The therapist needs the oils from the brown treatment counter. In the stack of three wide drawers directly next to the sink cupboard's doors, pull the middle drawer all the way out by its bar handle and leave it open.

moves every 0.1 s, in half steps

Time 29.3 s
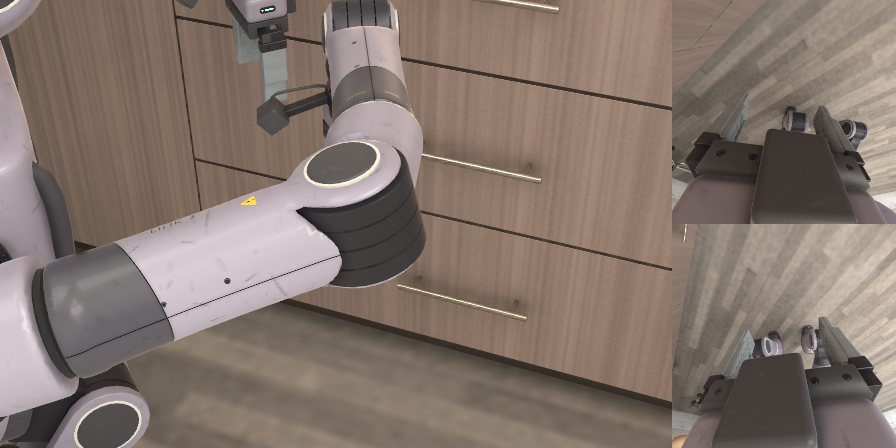C538 R503682476500600500537500407094e501623403 L473681548501600500537500407094e407643573

L500500500500500500460
L506506503503502500460
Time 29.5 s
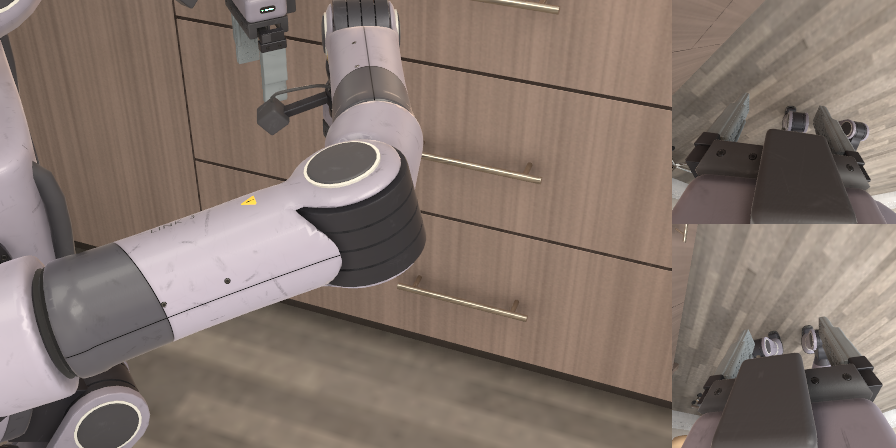C538 R503682476500600500537500407094e501623403 L473681548501600500537500407094e407643573

L514514505508506500460
L526524510514514499460
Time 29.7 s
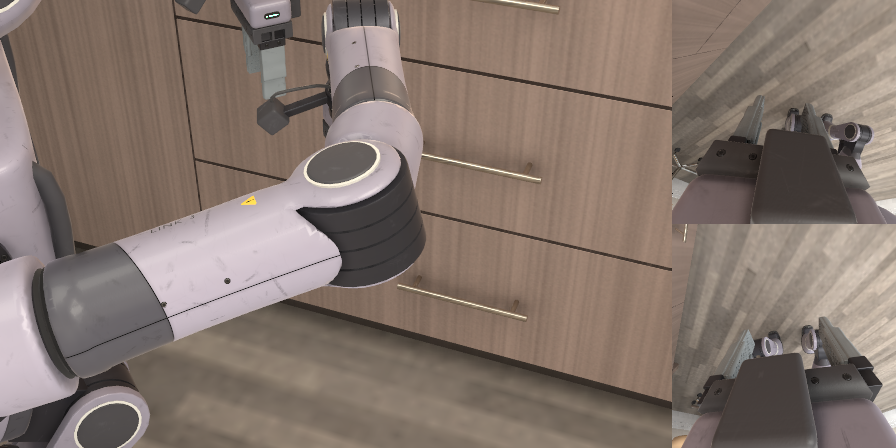C538 R503682476500600500537500407094e501623403 L475683549501600503535503406054e409644572

L537534516521520498470
L547544519525526496500
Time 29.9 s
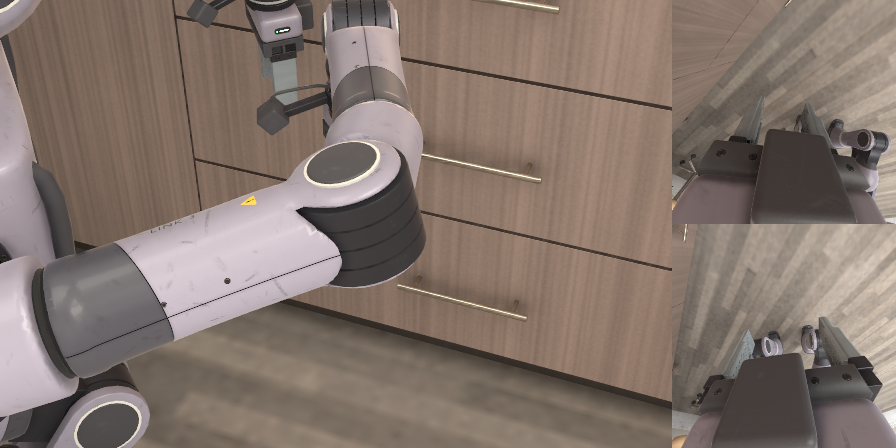C538 R503682476500600500537500407094e501623403 L480687551502599513526512404040e412644571

L556550519530532495500
L559554519531536493500
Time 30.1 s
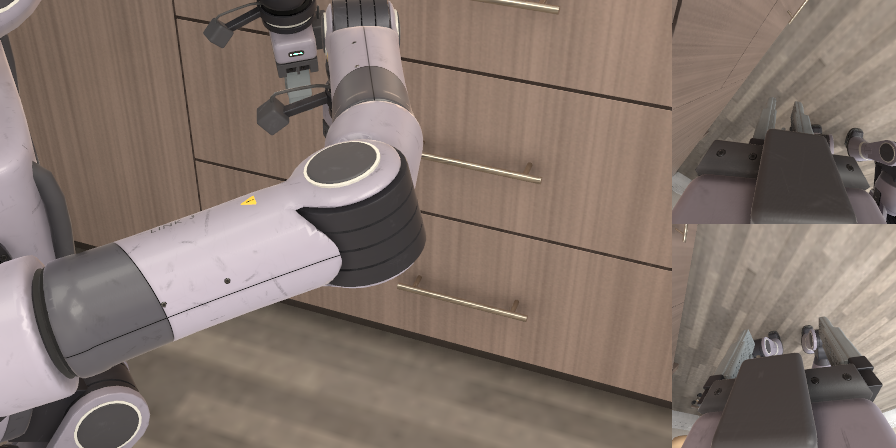C538 R503682476500600500537500407094e501623403 L486693553506597523514522403024e416646569

L559554516528538490500
L559552513526540489500
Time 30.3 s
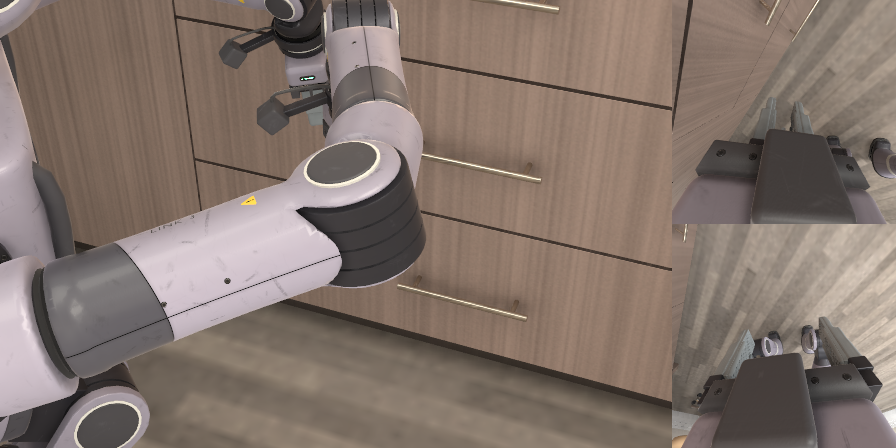C538 R503682476500600500537500407094e501623403 L492699555513594531501532405024e419648567

L560552512528540488500
L558552510525540485500
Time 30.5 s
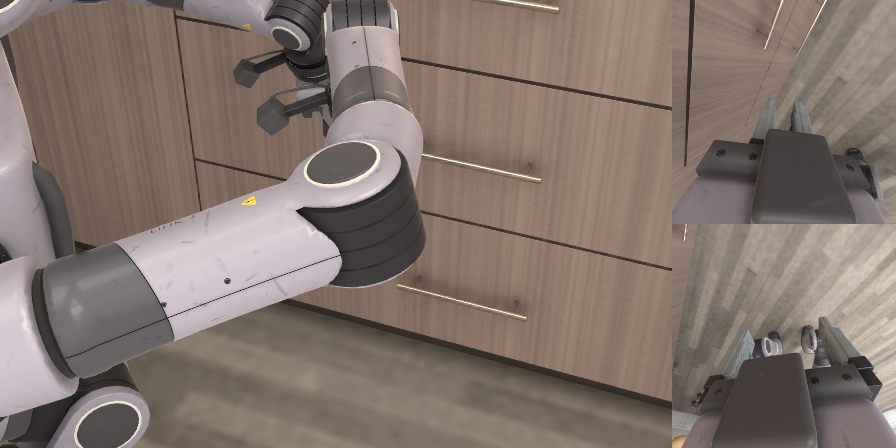C538 R503682476500600500537500407094e501623403 L497703556520591537491539408024e421650566

L557552506523540484500
L558552505523540481500e507514493
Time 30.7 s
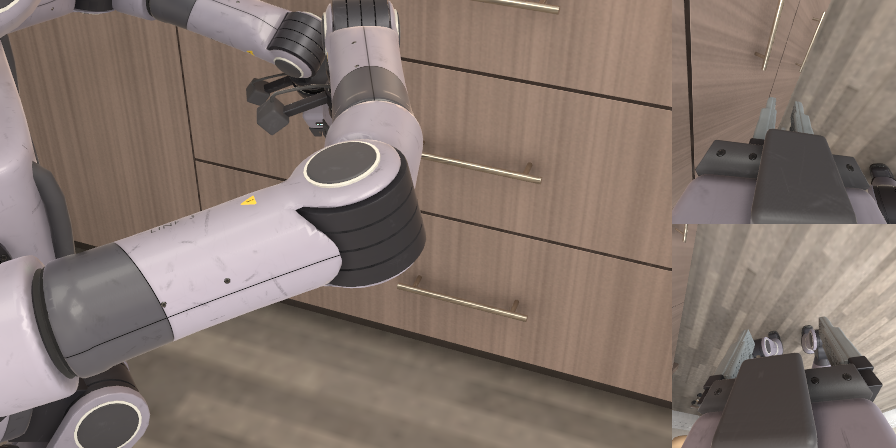C538 R503682476500600500537500407094e501623403 L505710557533584542478550416024e422652564

L558552502523540478500e508504494
L551546501519536477500e507500495
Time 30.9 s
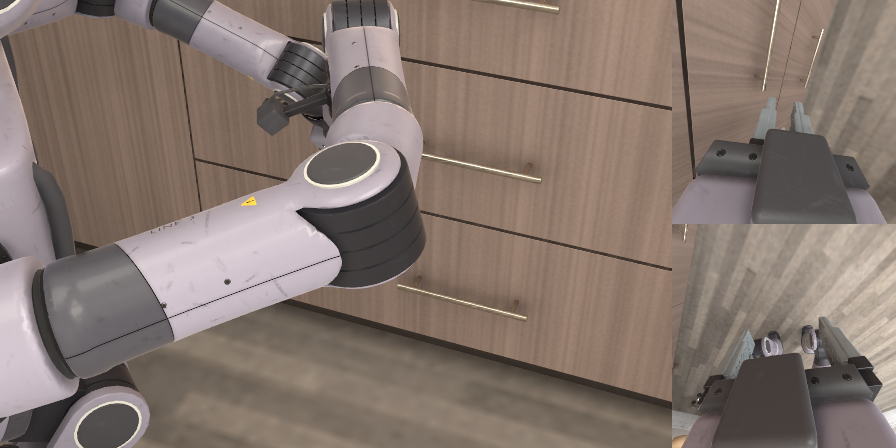C538 R503682476500600500537500407094e501623403 L511716557546578543471559425024e423653564

L544538500515530478500e504504496
L534528499511520480500e505504494
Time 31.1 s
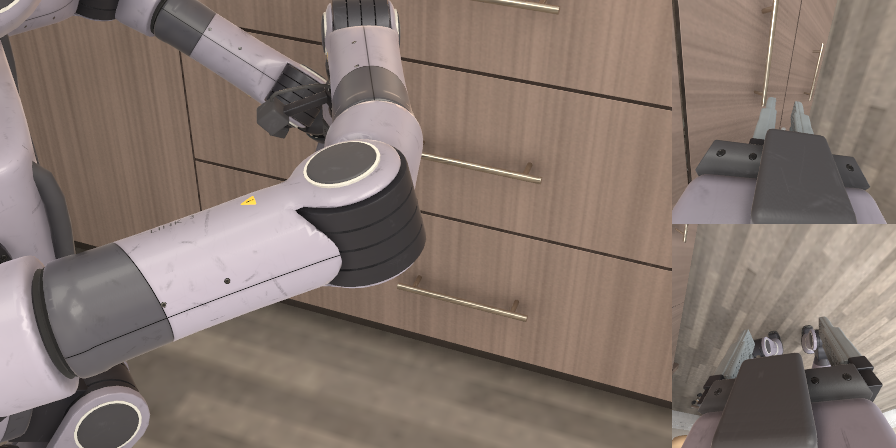C538 R503681476500600500537500407094e501623403 L516720557556571542468565431024e424653563

L520518496504510484500e503504497
L508508497501502490500e501502499
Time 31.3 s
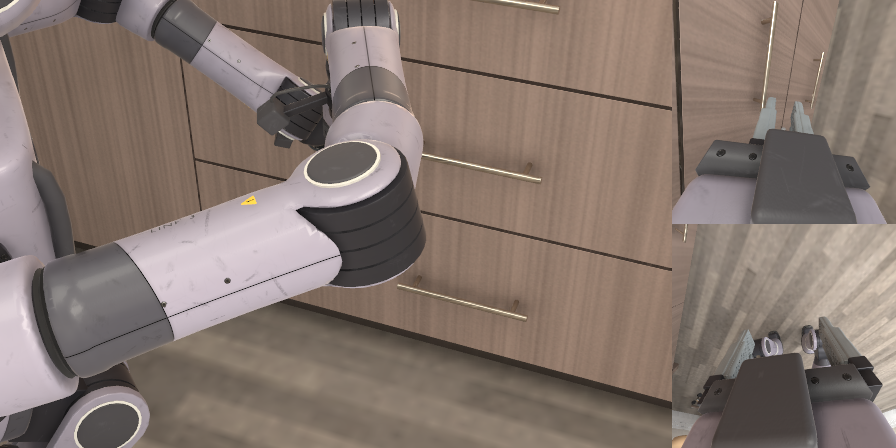C538 R503682476500600500537500407094e501623403 L517721557560568541470568433024e425654562

hold
hold
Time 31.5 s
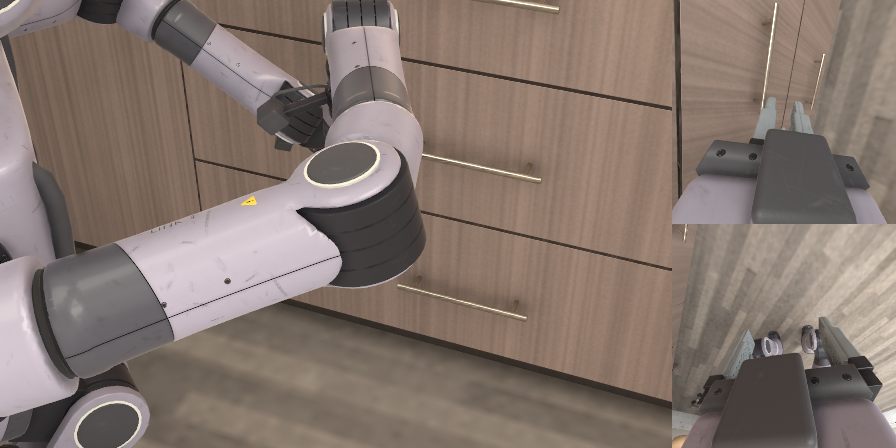C538 R503682476500600500537500407094e501623403 L517721557561567542471568433024e425654562

hold
L503502503
L511504515e510494495
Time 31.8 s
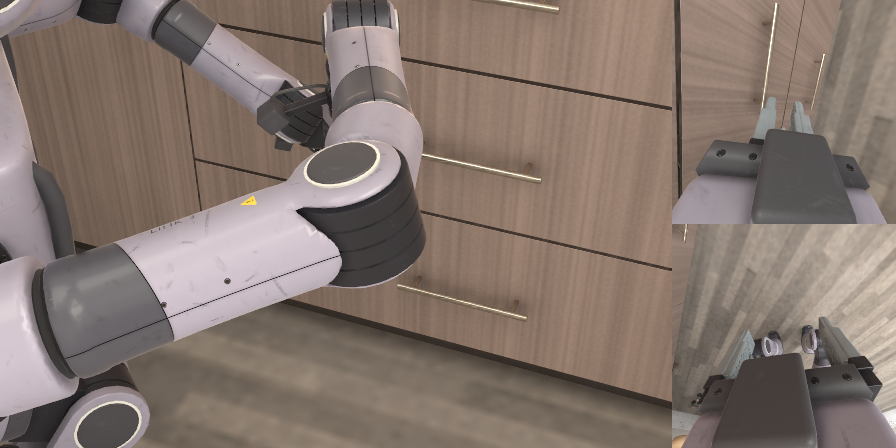C538 R503682476500600500537500407094e501623403 L518721557561567542471568433024e425654562

L521510527e515482492
L533516538500502500500e529480483
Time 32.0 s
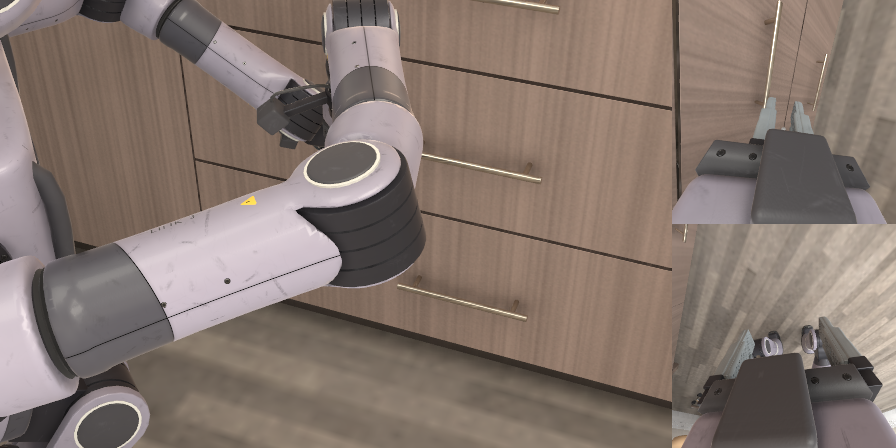C538 R503682476500600500537500407094e501623403 L520722560561567542471568433024e427652561

L541522546e530494476
L546524551
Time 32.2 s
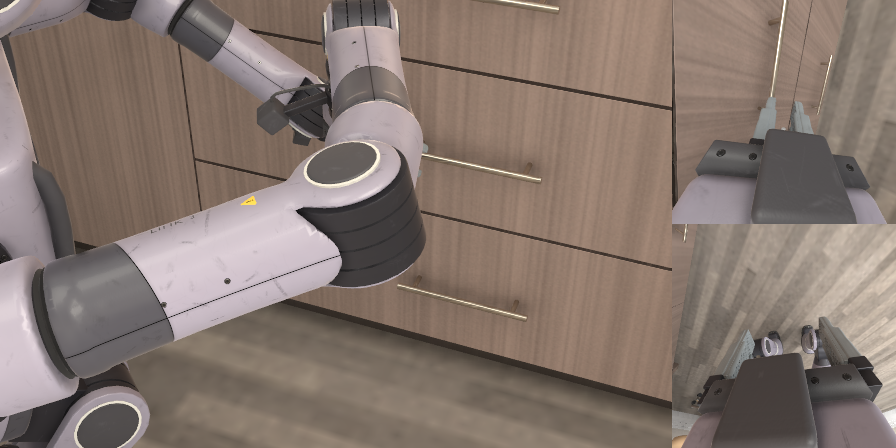C538 R503681476500600500537500407094e501623403 L524725565561567541471568433024e431651559

L541532546e533518465
L537532540e538514459
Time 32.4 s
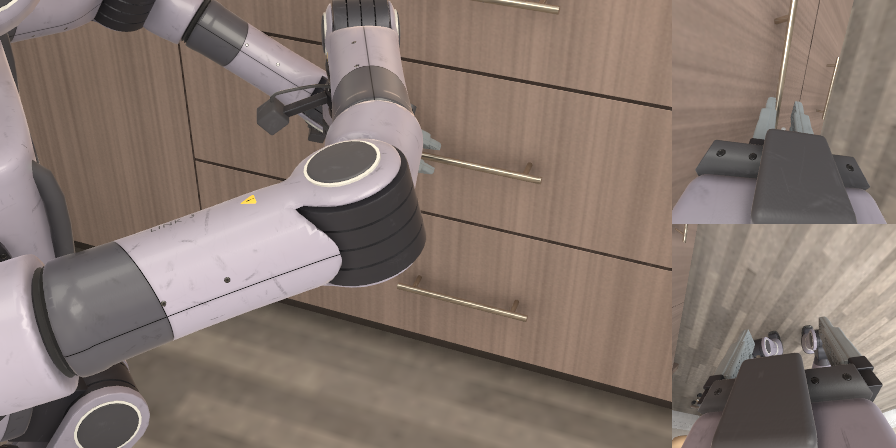C538 R503682476500600500537500407094e501623403 L528727569561567541470568433024e434654555

L534526531e530522459
L526520522e523526464
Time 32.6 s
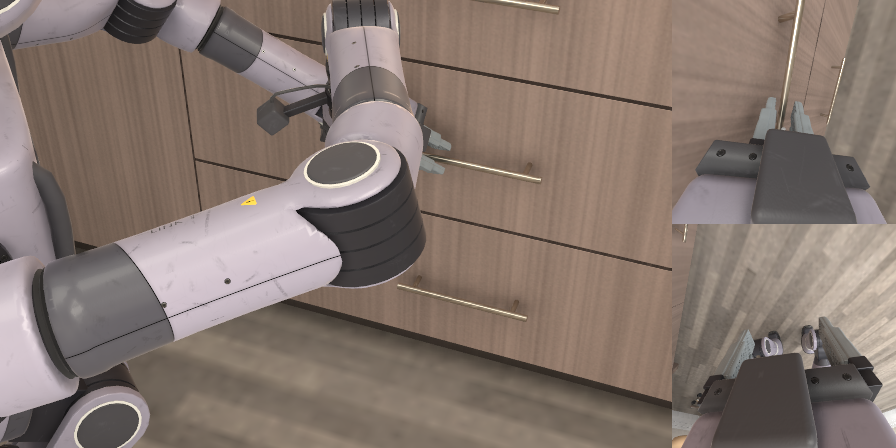C538 R503682476500600500537500407094e501623403 L532730573561567541470568433024e438656550

L516518512
L510510507
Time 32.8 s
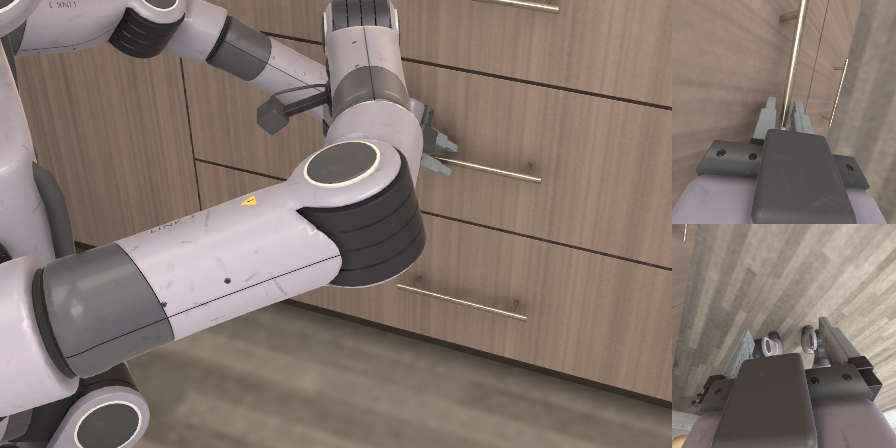C538 R503682476500600500537500407094e501623403 L535733576561567541470568433024e440658547

L507508504
hold
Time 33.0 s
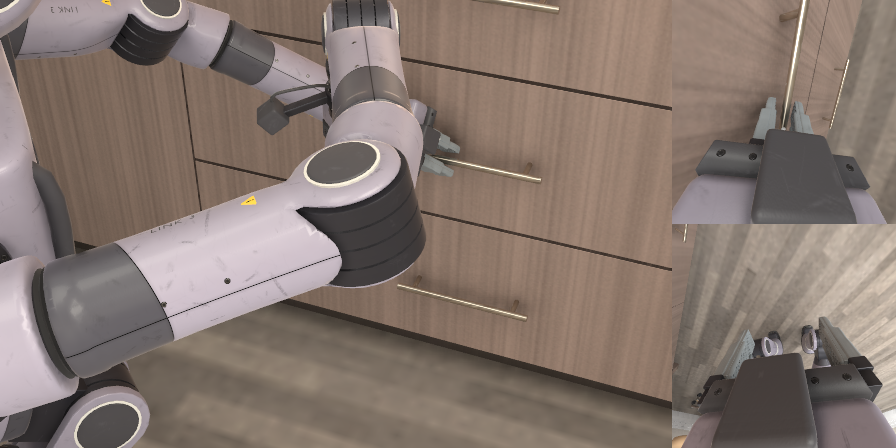C538 R503682476500600500537500407094e501623403 L536734576561568541470568433024e441659545

hold
hold
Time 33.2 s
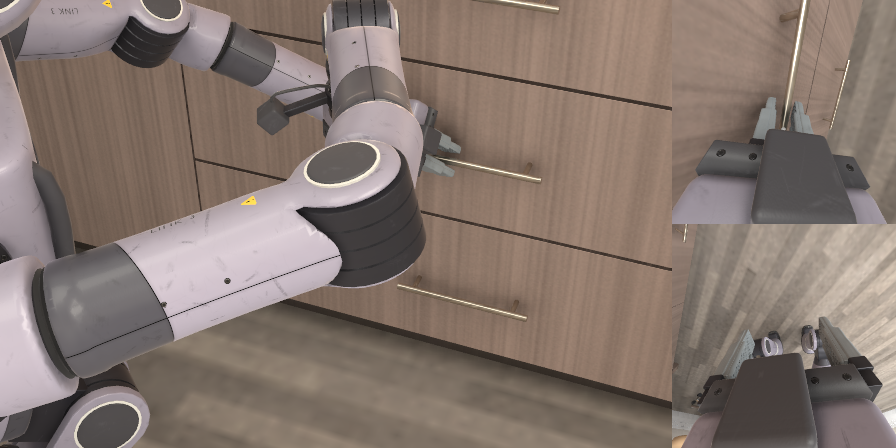C538 R503682476500600500537500407094e501623403 L536734576561567541470568433024e441660545

L500502500500500500476
hold
